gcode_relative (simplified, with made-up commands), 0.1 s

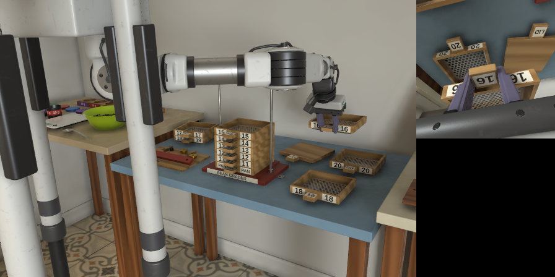R 848 -317 158, 39 -4 -92, 9 100 -1, 35. Base. Camera -428 -625 535, 82 49 -30, 51 -86 -4

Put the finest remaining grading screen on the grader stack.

G91 G1 X-3.4 Y16.0 Z16.8 A0.0 B0.0 C0.0 S0.5
